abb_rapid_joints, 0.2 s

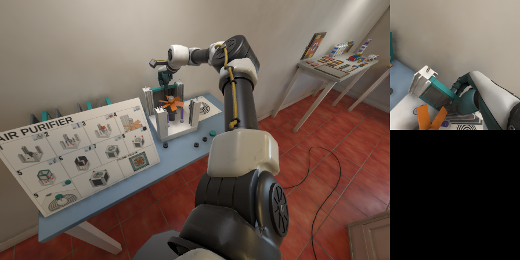R joints -37 113 52 -37 31 166, 509 -677 198, 3 0 -100, 87 -49 3, 10, tips 17 37 123, 23 63 125, 4 62 124, -10 40 66, -21 39 60. Torso joints 269. Base. Head -64 42. Camera 76 -81 610, 26 -66 -70, -89 -44 9
MoveAbsJ [-36.6,113.1,52.1,-36.9,31.3,166.0], vmax, fine, tool0;
g_MoveTo 9.8;
Set_thumb [16.6,37.5,123.2];
Set_index [22.8,62.8,124.9];
Set_middle [3.8,61.8,124.0];
Set_ring [-9.7,40.2,65.7];
Set_little [-21.4,39.1,59.6];
Set_torso [269.1];
Set_base [0.0,0.0,0.0];
Set_head [-63.9,42.0];

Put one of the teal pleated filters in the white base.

MoveAbsJ [-37.2,113.2,51.9,-35.9,31.1,165.3], vmax, fine, tool0;
g_MoveTo 0.0;
Set_thumb [17.8,53.6,116.5];
Set_index [22.1,55.3,122.6];
Set_middle [4.4,55.2,121.7];
Set_little [-21.3,39.1,59.2];
Set_base [0.1,0.0,0.0];
Set_head [-63.8,42.0];
